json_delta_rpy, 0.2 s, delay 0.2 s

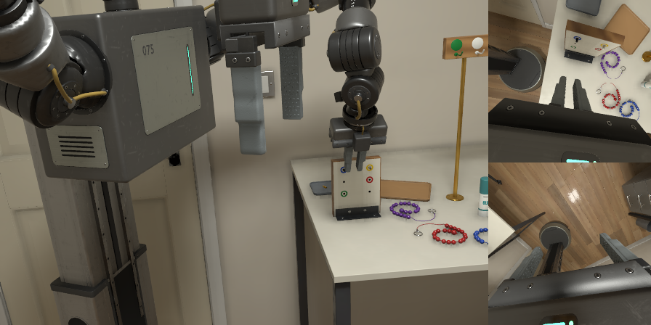R 453 -359 427, 0 0 -100, 0 -100 0, 110. L 429 240 173, -15 36 -92, 92 39 0, 15. Base. Camera 593 -773 536, -37 87 -32, 93 36 -8

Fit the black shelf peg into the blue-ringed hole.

{"left": {"position": {"x": 0.8, "y": 1.3, "z": 0.0}}}
